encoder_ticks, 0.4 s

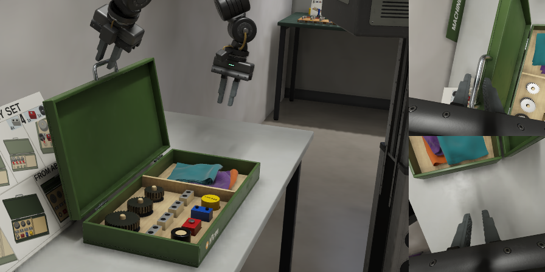R joints 80 25 -115 126 -68 -35 117, 387 -165 179, 18 7 -98, 93 -35 14, 20. L joints 85 24 -86 74 -58 -3 23, 694 105 344, 34 -42 -84, -82 31 -48, 23. Torso joints 945. Base. Camera 513 1497 632, -4 -95 -32, -100 3 4
2958,2334,742,3479,1274,1652,3382,20,3021,2321,1066,2889,1389,2015,2307,23,945,0,0,2048

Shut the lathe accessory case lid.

2957,2335,742,3479,1274,1652,3382,20,3009,2304,1060,2860,1403,2016,2292,16,945,0,0,2048
